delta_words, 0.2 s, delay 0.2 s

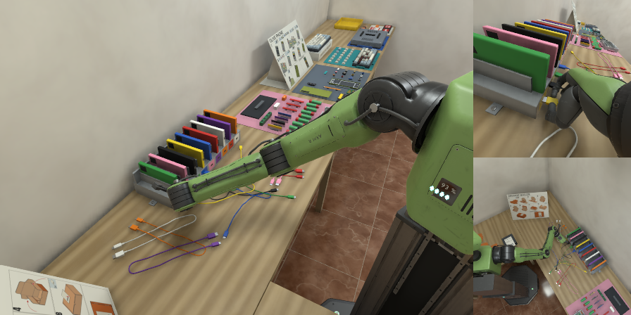R -194 767 715, -34 92 21, 46 -3 89, 3, tips 18 35 106, 21 61 108, 7 46 62, -10 44 56. Base. Camera 789, -2 63 78, 100 2 0

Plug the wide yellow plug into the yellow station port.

R left 1 near 1 tipaway 0 close 3t502510494i499489493m500500499r500500500 B500500500
